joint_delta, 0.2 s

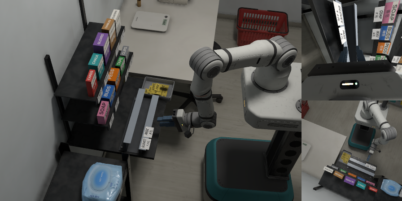R joints -34 68 128 38 -83 100, 535 159 72, 94 -10 -33, 33 -4 94, 26. Torso joints 585. Camera 487 1201 1446, 6 -65 -76, -100 -9 0

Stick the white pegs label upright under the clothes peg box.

R487538465511502506500
